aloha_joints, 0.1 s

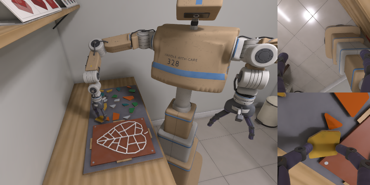R joints 82 60 -118 90 -55 -4 39, 337 -459 62, 1 -1 -100, 17 98 0, 41, tips 0 -28 145, 0 29 146. L joints 119 40 -111 125 -76 17 -96, 324 260 285, 0 0 -100, 0 -100 0, 126, tips 0 75 146, 0 -74 147. Torso joints 627. Base. Camera 868 157 753, -72 -42 -55, -49 87 -3
[2.072, 0.690, -1.937, 2.180, -1.322, 0.288, -1.684, 1.00, 0.000, 0.075, 0.146, 0.000, -0.074, 0.147, 1.437, 1.055, -2.062, 1.568, -0.955, -0.076, 0.684, 0.32, 0.000, -0.028, 0.145, 0.000, 0.029, 0.146, 0.627, 0.000, 0.000, 0.000]

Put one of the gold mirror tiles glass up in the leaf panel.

[2.071, 0.690, -1.937, 2.180, -1.321, 0.287, -1.684, 1.00, 0.000, 0.075, 0.146, 0.000, -0.074, 0.147, 1.416, 0.961, -2.002, 1.685, -1.018, -0.160, 1.017, 0.20, 0.000, -0.018, 0.143, 0.000, 0.014, 0.142, 0.628, 0.000, 0.000, 0.001]
